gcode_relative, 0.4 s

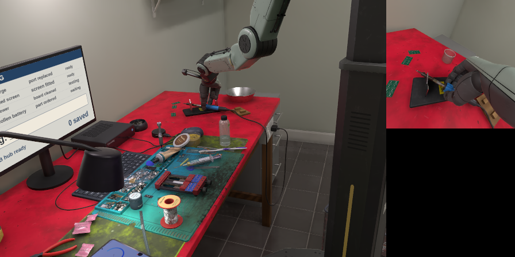R 640 -294 785, 19 6 -98, 30 -95 0, 19, tips 19 38 148, 30 76 150, 8 75 150, -12 43 69. Base. Camera -297 927 1335, 59 -70 -40, -78 -61 -8

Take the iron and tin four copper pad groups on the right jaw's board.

G91 G1 X3.4 Y0.3 Z24.4 A-0.1 B0.2 C-1.8 S4.1
